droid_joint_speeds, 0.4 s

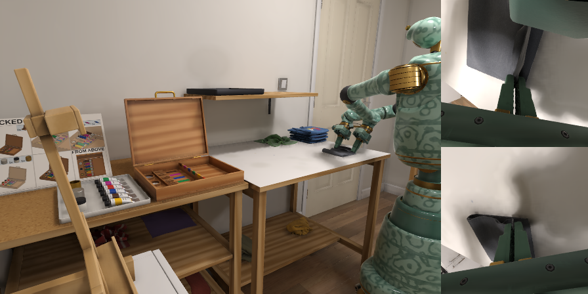R joints 62 19 -76 76 102 -71 -115, 489 16 23, -6 55 -84, 0 -84 -55, 3. L joints 86 -13 -121 77 121 -115 132, 381 12 22, 7 55 -83, 1 -83 -55, 5. Torso joints 333. Base. Camera -501 1449 397, 83 -51 -23, -52 -85 0

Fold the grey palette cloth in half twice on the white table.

[0.01, -0.01, 0.00, -0.01, 0.01, -0.01, 0.01, 1.00, 0.00, 0.01, 0.01, 0.01, 0.00, -0.01, 0.01, 0.96, -0.002, 0.000, 0.000, 0.000]
